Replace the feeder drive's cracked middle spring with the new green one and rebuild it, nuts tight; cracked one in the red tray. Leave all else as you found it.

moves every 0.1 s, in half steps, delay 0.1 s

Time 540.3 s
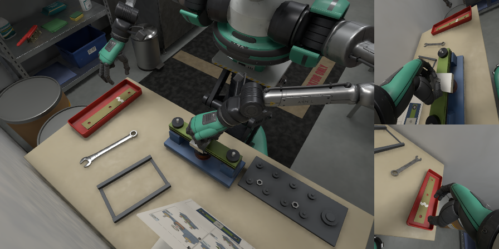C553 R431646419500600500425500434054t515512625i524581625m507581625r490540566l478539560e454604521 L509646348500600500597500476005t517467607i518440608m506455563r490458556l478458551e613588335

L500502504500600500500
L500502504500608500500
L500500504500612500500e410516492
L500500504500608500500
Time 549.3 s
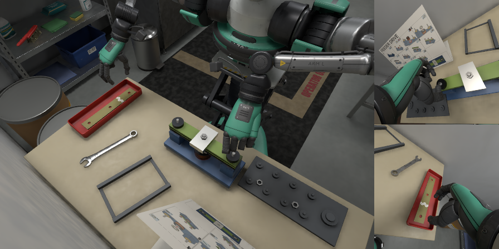C553 R431646419500600500425500434054t515512625i524581625m507581625r490540566l478539560e454604521 L531634333500600500540500592016t517475606i517431607m506457574r490460564l479461559e628577343

L586520444e596588534
L582538444500498500500
L577554448
L574560452
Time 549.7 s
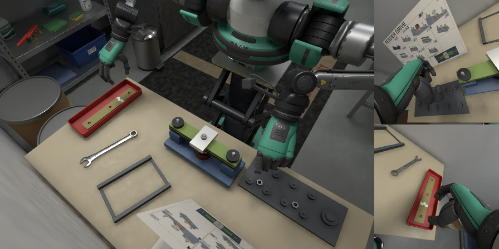C553 R431646419500600500425500434054t515512625i524581625m507581625r490540566l478539560e454604521 L549640321500600500540500592016t517475606i517431607m506457574r490460565l478461560e646595351

L574560451
L574562452
L573562452e537534551
L565560456
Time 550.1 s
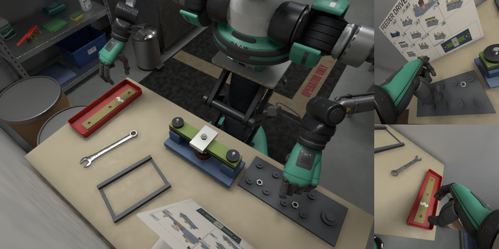C553 R431646419500600500425500434054t515512625i524581625m507581625r490540566l478539560e454604521 L562652312500600500540500592016t517475606i517431607m506457574r490460565l478461560e654604360

L555558463
L532554478
L513546494
L502526499
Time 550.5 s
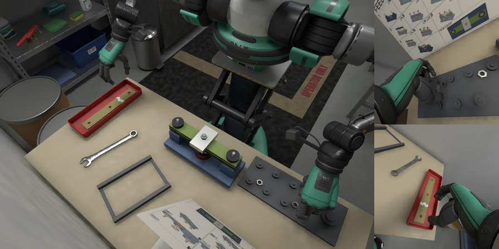C553 R431646419500600500425500434054t515512625i524581625m507581625r490540566l478539560e454604521 L574665305500600500540500592016t517475606i517431607m506457574r490460566l478461560e659607367

hold
hold
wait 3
L499498498
hold
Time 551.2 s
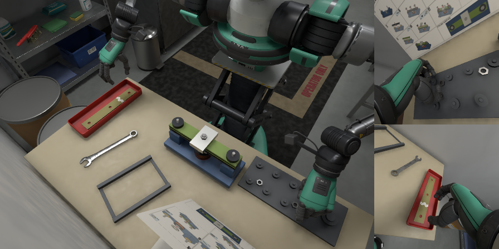C553 R431646419500600500425500434054t515512625i524581625m507581625r490540566l478539560e454604521 L574667305500600500540500592016t517475606i517431607m506457574r490460566l478461560e659607367

hold
hold
L500512504500496500500
L501526506500492500500e496490491
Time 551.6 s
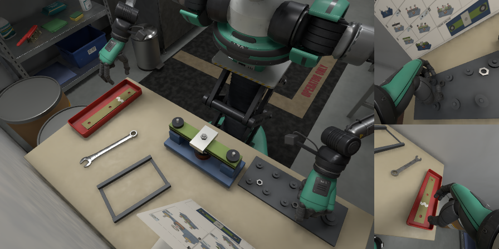C553 R431646419500600500425500434054t515512625i524581625m507581625r490540566l478539560e454604521 L574668305500600500539500592016t517475606i517431607m506457574r490460566l478461560e659607366

L500532504
L499526503
L501514502
L501504502
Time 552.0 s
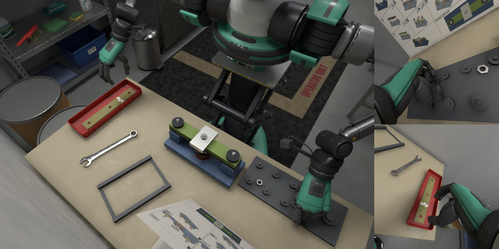C553 R431646419500600500425500434054t515512625i524581625m507581625r490540566l478539560e454604521 L574673305500600500536500593016t517475606i517431607m506457574r490460566l478461560e658605365

hold
hold
Lt500495500i500505500
hold
hold
